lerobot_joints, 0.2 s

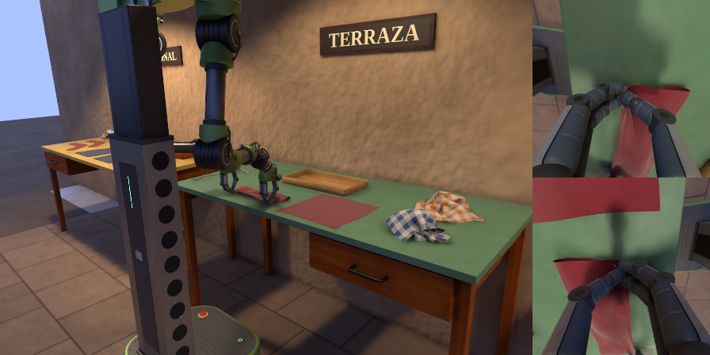R joints -27 -22 107 -27 -47 -140, 379 -120 823, 8 0 -100, -100 3 -8, 0, tips 0 -3 145, 12 5 147, -12 1 146. L joints -24 -24 108 -26 -45 -142, 370 134 822, 8 0 -100, 100 3 8, 0, tips 0 6 146, 12 -6 146, -12 -5 147. Torso joints 728. Base. Camera -744 -1258 1355, 67 69 -26, 71 -70 -4
{"right_j1.pos": -26.6, "right_j2.pos": -21.8, "right_j3.pos": 106.8, "right_j4.pos": -27.5, "right_j5.pos": -47.2, "right_j6.pos": -139.5, "right_grip.pos": 0, "right_thumb_x.pos": 0.0, "right_thumb_y.pos": -2.9, "right_thumb_z.pos": 144.7, "right_index_x.pos": 11.5, "right_index_y.pos": 5.3, "right_index_z.pos": 146.8, "right_middle_x.pos": -11.5, "right_middle_y.pos": 1.4, "right_middle_z.pos": 145.7, "left_j1.pos": -24.1, "left_j2.pos": -23.9, "left_j3.pos": 108.0, "left_j4.pos": -25.8, "left_j5.pos": -45.3, "left_j6.pos": -142.1, "left_grip.pos": 0, "left_thumb_x.pos": 0.0, "left_thumb_y.pos": 5.8, "left_thumb_z.pos": 145.8, "left_index_x.pos": 11.5, "left_index_y.pos": -5.7, "left_index_z.pos": 146.4, "left_middle_x.pos": -11.5, "left_middle_y.pos": -5.3, "left_middle_z.pos": 147.3, "t1.pos": 727.7, "forward.pos": 0.0, "left.pos": 0.0, "turn_left.pos": 0.0}

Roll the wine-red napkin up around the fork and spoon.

{"right_j1.pos": -26.6, "right_j2.pos": -21.8, "right_j3.pos": 106.8, "right_j4.pos": -27.5, "right_j5.pos": -47.3, "right_j6.pos": -139.5, "right_grip.pos": 11, "right_thumb_x.pos": 0.0, "right_thumb_y.pos": -18.5, "right_thumb_z.pos": 145.1, "right_index_x.pos": 11.5, "right_index_y.pos": 17.3, "right_index_z.pos": 146.2, "right_middle_x.pos": -11.5, "right_middle_y.pos": 16.0, "right_middle_z.pos": 146.2, "left_j1.pos": -24.1, "left_j2.pos": -23.9, "left_j3.pos": 108.1, "left_j4.pos": -25.8, "left_j5.pos": -45.3, "left_j6.pos": -142.1, "left_grip.pos": 11, "left_thumb_x.pos": 0.0, "left_thumb_y.pos": 18.3, "left_thumb_z.pos": 145.2, "left_index_x.pos": 11.5, "left_index_y.pos": -17.8, "left_index_z.pos": 146.8, "left_middle_x.pos": -11.5, "left_middle_y.pos": -17.3, "left_middle_z.pos": 146.6, "t1.pos": 727.7, "forward.pos": 0.0, "left.pos": 0.0, "turn_left.pos": 0.0}
